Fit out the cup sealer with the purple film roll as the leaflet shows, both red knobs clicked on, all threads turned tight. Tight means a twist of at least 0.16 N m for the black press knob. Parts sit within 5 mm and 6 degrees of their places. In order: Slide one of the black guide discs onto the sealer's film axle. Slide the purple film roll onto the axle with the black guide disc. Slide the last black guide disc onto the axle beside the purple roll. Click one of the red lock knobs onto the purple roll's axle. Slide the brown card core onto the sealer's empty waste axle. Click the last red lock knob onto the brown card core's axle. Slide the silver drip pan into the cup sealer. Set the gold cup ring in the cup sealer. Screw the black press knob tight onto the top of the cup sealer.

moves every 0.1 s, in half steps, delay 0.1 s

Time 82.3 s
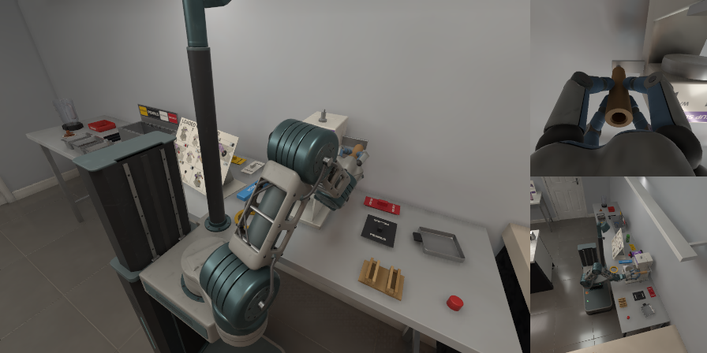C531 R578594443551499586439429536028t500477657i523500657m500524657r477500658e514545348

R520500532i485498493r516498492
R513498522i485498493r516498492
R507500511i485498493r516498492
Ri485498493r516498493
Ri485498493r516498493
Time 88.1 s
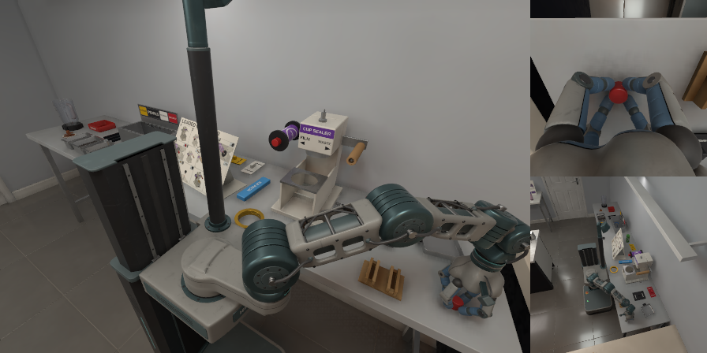C531 R631657346500600500476500597026t500478657i521500657m500523657r477500657e561575341

Rt500533477i452500458m500452459r547500460
hold
hold
R500480500
R500460500
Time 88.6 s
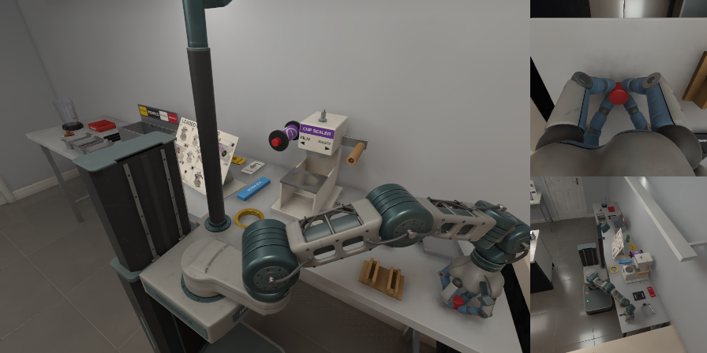C531 R631656346500600500476500597023t500480655i520500656m500521656r478500656e561575341

R498448506504500495500
R493450512511500491500
R481456529520500485500
R469462550527500481500
R457464563531500479500
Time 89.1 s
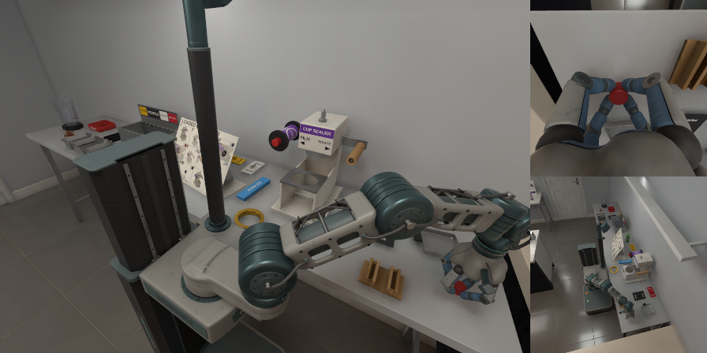C531 R629644351508599509476493597023t500480655i520500656m500521656r478500656e555566337

R452466570531500479500
R449466570532498477500
R448466571534498479500e428460474
R444466570534500479500e428466477
R442464572532500480500
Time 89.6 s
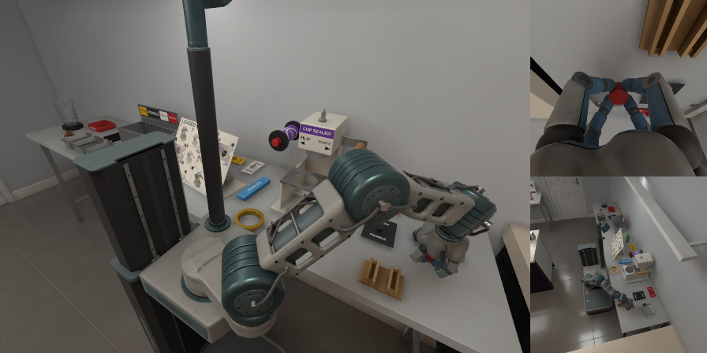C531 R616635370527589535472472592023t500480655i520500656m500521656r478500656e536552330

R440462572532500480500
R437462572532498480500
R435460568532498480500
R435456568532498480500
R435454568534498481500
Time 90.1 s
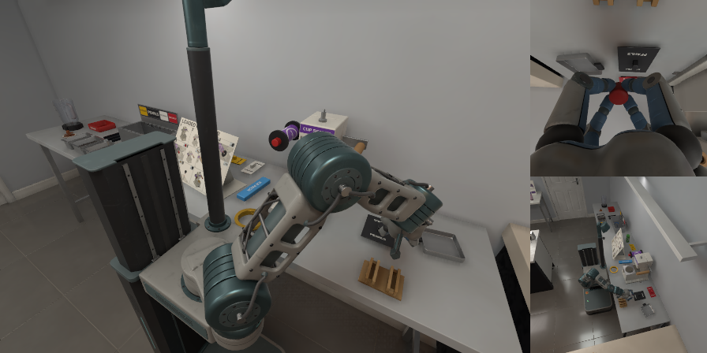C531 R601624389542569558465453581023t500480655i520500656m500521656r478500656e519543327

R434452567534498481500t500532479r547500460
R434452567533498483500
R433450564533496483500
R436448564534496481500
R437448562534496481500
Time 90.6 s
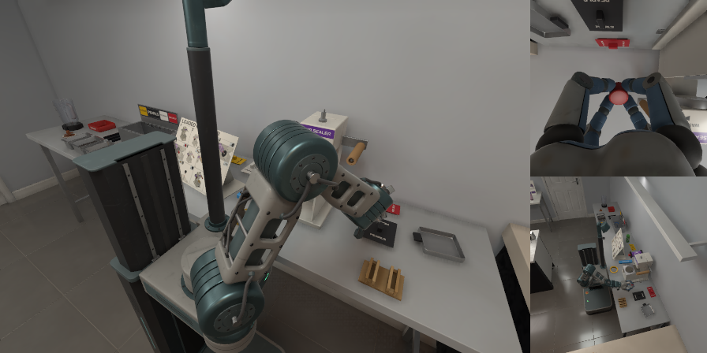C531 R583610408550541576454438564023t500480655i520500656m500521656r478500656e506539327

R440450562533496483500
R446452562533496483500
R458458559533498483500
R472466555531498484500
R490480544523498488500e524524533
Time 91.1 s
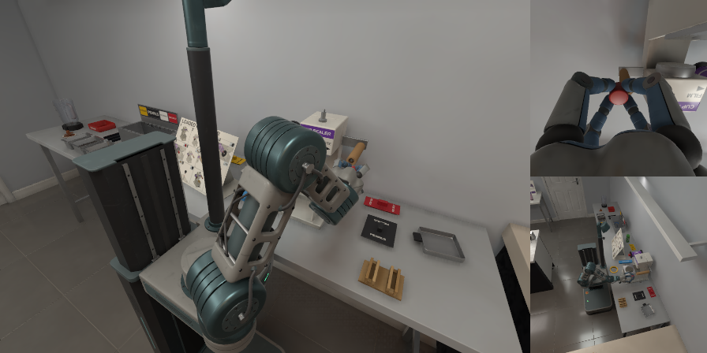C531 R569597424552509585443430543023t500480655i520500656m500521656r478500656e503539333

R503492531514498493500
R506496515507500495500
R503498505
hold
R500500500
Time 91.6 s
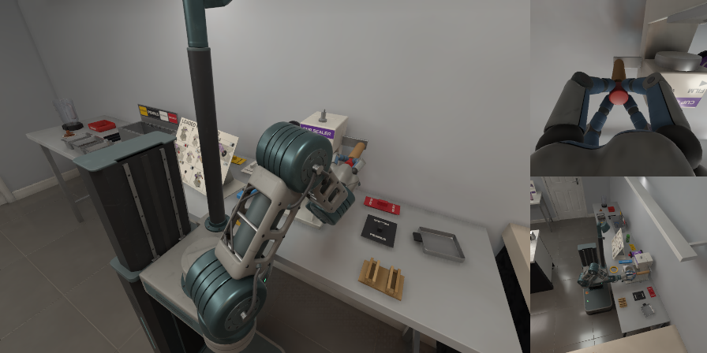C531 R569595430552498585439430536023t500480655i520500656m500521656r478500656e508543338

hold
hold
hold
R502498504503498500500
R507498511
R510498513501498498500
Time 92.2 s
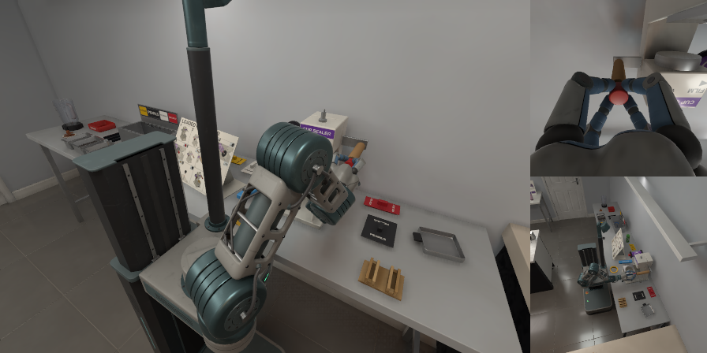C531 R569595430552498586438430535023t500480655i520500656m500521656r478500656e508544339

R508498515
R508500512500498500500
R508500512t500531479i452500458m501452458r547500459
R510500513
R508500515
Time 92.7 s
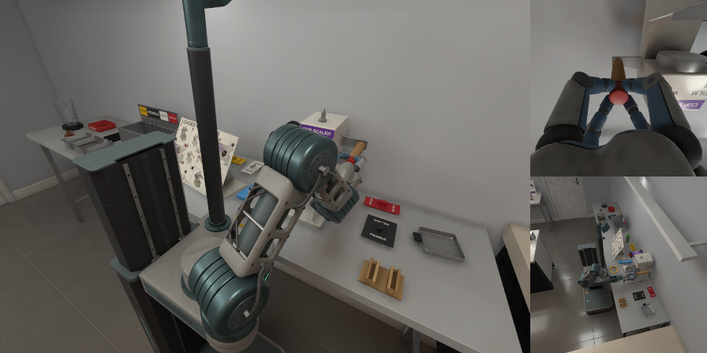C531 R572594433550497586437430534023t500480655i520500656m500521656r478500656e511545341

R508500515
R510500516
R513500522
R516500524t500532477m500452459r546500460
R516500524
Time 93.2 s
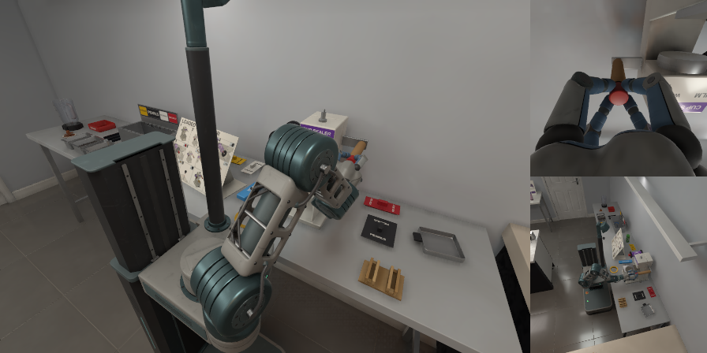C531 R573594435550497586438430534022t500480655i520500656m500521656r479500656e512545342

hold
R512500517
R507500511
R503500503
R498500496
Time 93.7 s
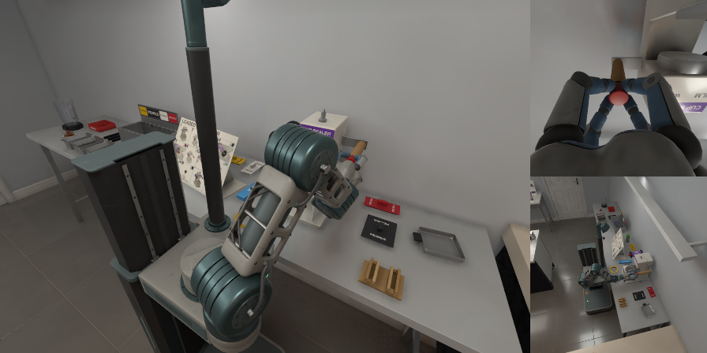C531 R573594435550497586438430534022t500480655i520500656m500521656r479500656e512545342

R498500496
hold
R498500496
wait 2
R497500495t500525485i461500471m500461472r538500473
Rt500509496i485500493m500485493r514500493
R496500492t500499500i501500500m500501500r499500500
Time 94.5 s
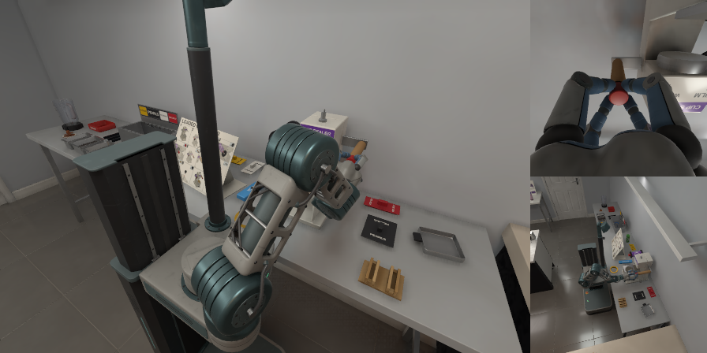C531 R573594435550497587437430534023t500480655i520500656m500522656r478500656e512545342

R495500491t500497500i503500500m500503500r497500500
R488500480t500496499i504500499m500504499r496500499
R480500465t500482501i520500500m500518500r483500500
R479500454495502506500t500480502i522500500m500521500r482500501
R488502449488506514500t500486501i516500500m500514500r486500501
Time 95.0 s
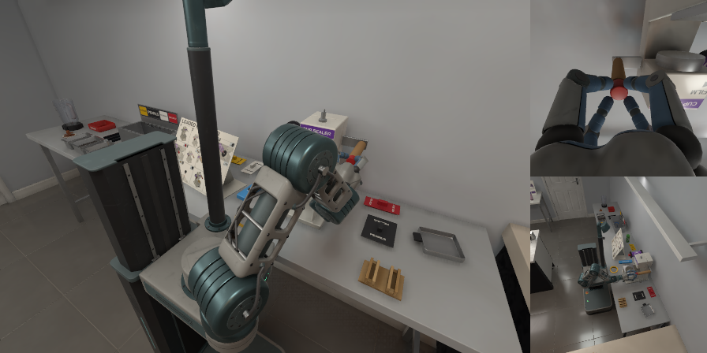C531 R570595431551497586438430534039t500471655i528500657m500529657r471500656e510544339

R507508445483508520500t500495501i506500500m500505500
R525514445479508525500
R541520454477510528500
R551522464477510528500
R555526475475510526500
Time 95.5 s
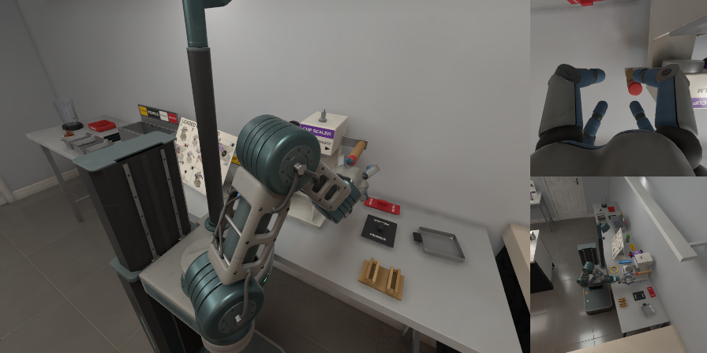C531 R574598417555520581454426549067t500457658i543500657m500543657r457500657e500537329

R558528483475512526500
R557530491475512526500
R557532498475510526500
R556532502477510525500
R552532507477510525500
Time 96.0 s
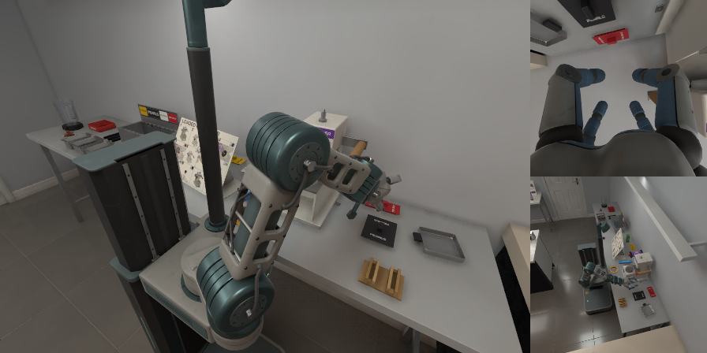C531 R589607413553549569477430568067t500457658i543500657m500543657r457500657e505537332

R549534510475510526500
R549536513475510526500
R547536516477510525500
R543536518478510523500
R534530513482508519500
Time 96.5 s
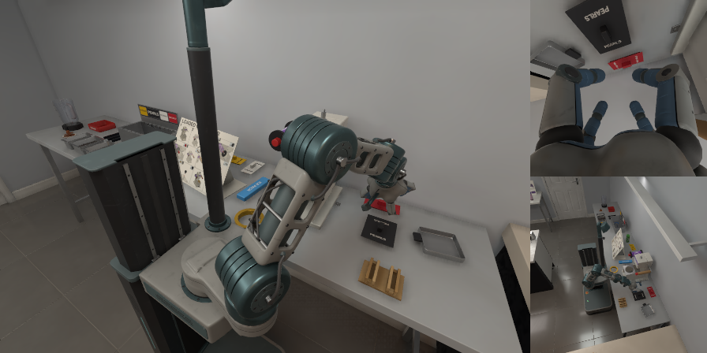C531 R602616415543574551499444583067t500457658i543500657m500543657r457500657e520541343

R526522509487506513500
R513512503
hold
R500500500500500500500
R500498500
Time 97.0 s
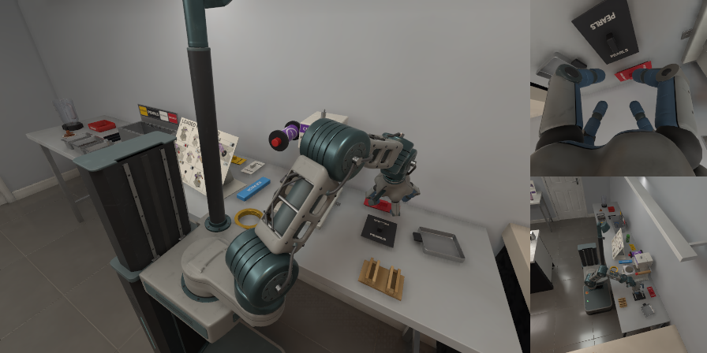C531 R607622417537583542508453588067t500457658i543500657m500543657r457500657e528545350

hold
hold
B504500500
B517500501
B532500502
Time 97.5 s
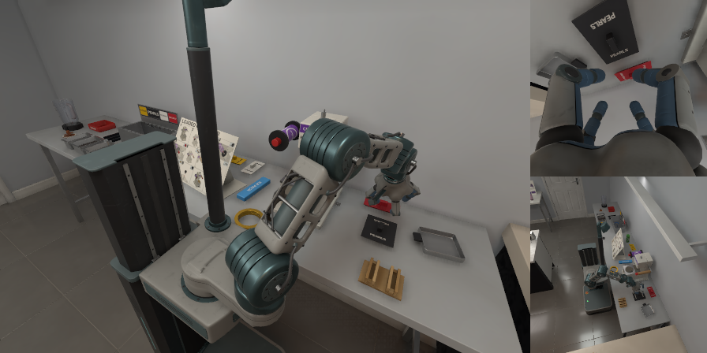C531 R608621417537583541508453588067t500457658i543500657m500543657r457500657e528545350

B543500502
B545500502
B539500502
B527500502
hold
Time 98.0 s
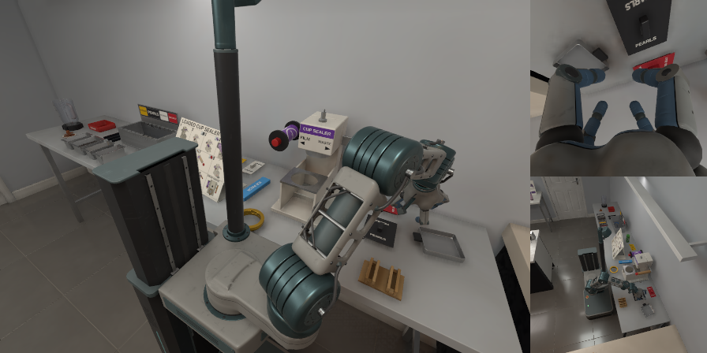C531 R626622407537583542508453588067t500457658i543500657m500543657r457500657e546545339

hold
hold
hold
hold
hold
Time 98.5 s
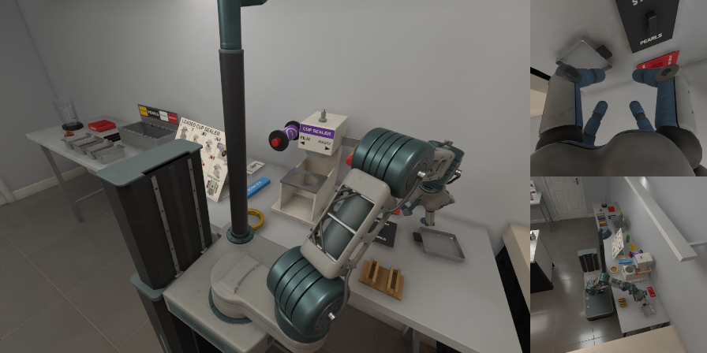C531 R628622406537583542507453588067t500457658i543500657m500543657r457500657e548545338

R500502500
R507514501495502506500
R515526505490506512500
R522538508483508517500
R526546509479510522500
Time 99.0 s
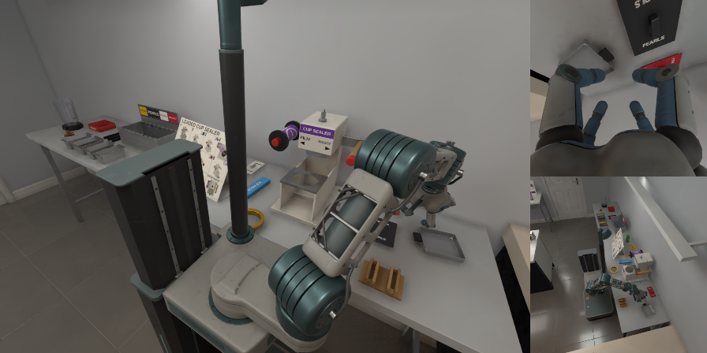C531 R629624406534586538511456589067t500457658i543500657m500543657r457500657e551547341

R529550509478510523500
R529550509478510523500
R525546508478510523500
R520544507478510523500
R516542506479510522500
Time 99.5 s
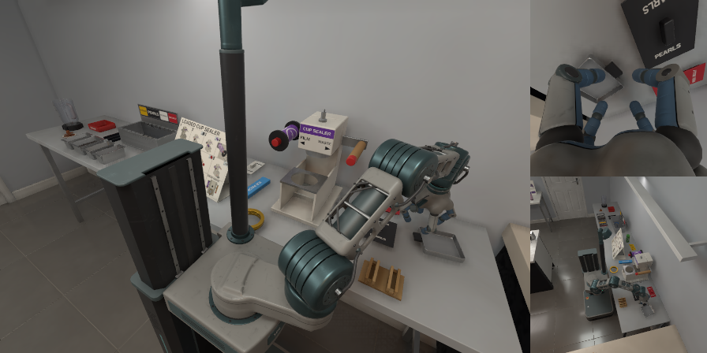C531 R636637408517597518526478594067t500457658i543500657m500543657r457500657e566558357

R513538503480510520500
R507528501483508517500
R503520500488506511500
R500512500493502505500
hold
